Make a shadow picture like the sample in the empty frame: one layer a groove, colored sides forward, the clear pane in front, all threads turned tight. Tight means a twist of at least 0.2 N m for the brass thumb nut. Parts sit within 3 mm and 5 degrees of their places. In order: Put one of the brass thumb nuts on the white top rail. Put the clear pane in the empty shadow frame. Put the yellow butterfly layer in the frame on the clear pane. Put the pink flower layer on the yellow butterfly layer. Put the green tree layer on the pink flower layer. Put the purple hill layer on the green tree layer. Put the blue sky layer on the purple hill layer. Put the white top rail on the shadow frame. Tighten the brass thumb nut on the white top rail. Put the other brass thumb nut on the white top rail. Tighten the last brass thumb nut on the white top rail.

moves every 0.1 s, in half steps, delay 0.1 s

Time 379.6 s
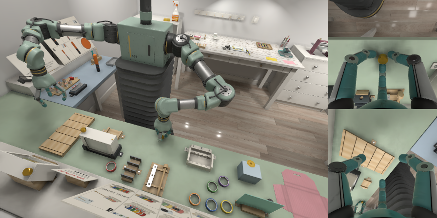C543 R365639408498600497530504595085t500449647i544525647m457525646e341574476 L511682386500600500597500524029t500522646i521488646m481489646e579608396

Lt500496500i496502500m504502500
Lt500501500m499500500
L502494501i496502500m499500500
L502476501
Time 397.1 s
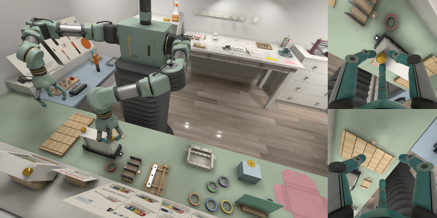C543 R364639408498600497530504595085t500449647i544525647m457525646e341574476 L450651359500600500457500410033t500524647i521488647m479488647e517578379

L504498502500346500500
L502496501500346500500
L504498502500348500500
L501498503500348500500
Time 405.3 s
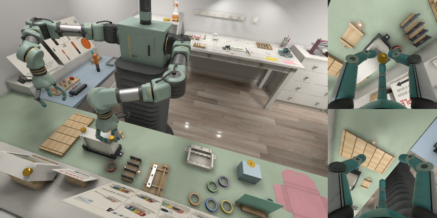C543 R364639408498600496530504595085t500449647i544525647m457525646e341574476 L450652359500600500595500468033t500524647i521488647m479488647e518587379

L504496502500354500500
L504498502500392500500
hold
hold
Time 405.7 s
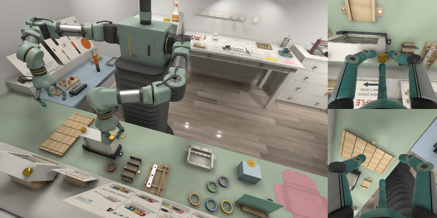C543 R364639408498600497530504595085t500449647i544525647m457525646e341574476 L451651359500600500592500540033t500524647i521488647m479488647e519590379

hold
hold
hold
L504496502500506500500t500495500i495503500m504503500
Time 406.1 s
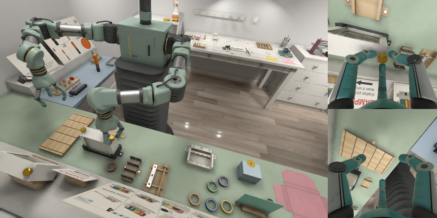C543 R364639408498600497530504595085t500449647i544525647m457525646e341574476 L451652359500600500589500545033t500524647i521488647m479488647e519590379

L504496502500516500500
L504496502500542500500t500495500m505503500
L504496502500570500500t500495500i495503500m505502500
L504496502500604500500t500499500i495503500m505502500
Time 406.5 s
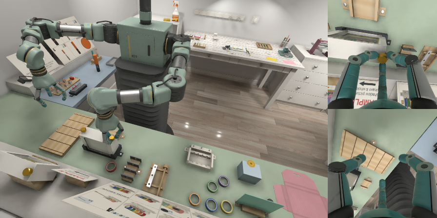C543 R364639408498600497530504595085t500449647i544525647m457525646e341574476 L451651359500600500596500528023t500519647i517490647m483491647e519589379

L504496502500628500500t500498499i497502499m503501499
L504498502500642500500t500494497i492505495m508504496
L503498503500650500500t500490495i488508492m512506493
L504498502500652500500t500489495i486510492m515507492
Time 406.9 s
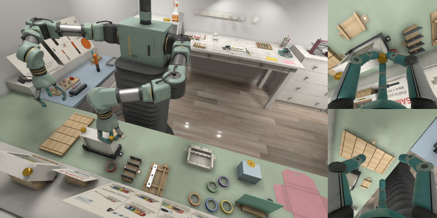C543 R364639408498600497530504595085t500449647i544525647m457525646e341574476 L451652359500600500590500456020t500518646i515490647m484492647e518585379

L504496502500652500500i487510492
L504496502500652500500
L504496502500652500500
L501496503500654500500
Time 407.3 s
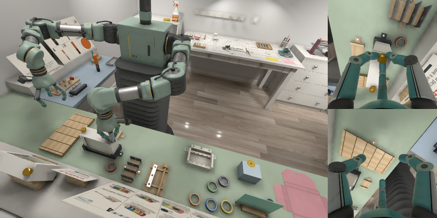C543 R364639408498600497530504595085t500449647i544525647m457525646e341574476 L451652359500600500527500404019t500518646i515490646m484492646e518581379

L502496501500654500500
L504496502502654501500
L504496502502652501500
L504496502500652500500
